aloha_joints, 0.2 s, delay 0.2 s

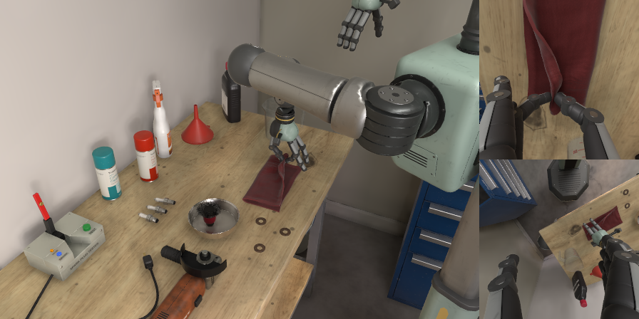R joints 154 29 -121 113 -75 52 75, 431 -156 1339, 0 0 -100, 0 100 0, 126, tips 0 -75 145, 23 74 147, 0 74 147, -23 74 147. L joints 94 14 -116 90 -65 4 12, 523 51 951, 0 -1 -100, 90 44 0, 1, tips 0 1 143, 23 -84 143, 0 -18 144, -23 -78 145. Torso joints 850. Camera -301 899 1780, 63 -51 -58, -63 -78 0
[1.646, 0.241, -2.017, 1.574, -1.133, 0.068, 0.213, 0.01, 0.000, 0.001, 0.143, 0.023, -0.084, 0.143, 0.000, -0.018, 0.144, -0.023, -0.078, 0.145, 2.688, 0.507, -2.105, 1.967, -1.309, 0.899, 1.314, 1.00, 0.000, -0.075, 0.145, 0.023, 0.074, 0.147, 0.000, 0.074, 0.147, -0.023, 0.074, 0.147, 0.850]

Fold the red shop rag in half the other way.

[1.619, 0.235, -2.026, 1.573, -1.113, 0.037, 0.215, 0.00, 0.000, -0.016, 0.133, 0.023, -0.089, 0.139, 0.000, 0.007, 0.133, -0.023, -0.077, 0.145, 2.688, 0.508, -2.105, 1.968, -1.308, 0.899, 1.315, 1.00, 0.000, -0.075, 0.145, 0.023, 0.074, 0.147, 0.000, 0.074, 0.147, -0.023, 0.074, 0.147, 0.850]
